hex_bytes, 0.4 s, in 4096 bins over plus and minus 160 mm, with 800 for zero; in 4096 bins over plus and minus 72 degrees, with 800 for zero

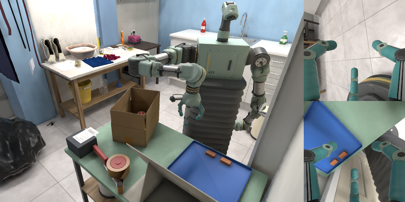R 189 557 797, 0 100 0, 38 0 92, 78, tips 0 -47 147, 41 23 147, -41 24 146. L 752 1090 1448, 0 61 79, 85 42 -32, 80, tips 0 48 147, 41 -24 146, -42 -24 146. Base. Camera 1544, 1 50 87, 100 -1 0

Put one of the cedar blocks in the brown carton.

2F8800A7580680B9CF7248008008008008008008008008008018048018008008006FA800800800800800800800800800800800800
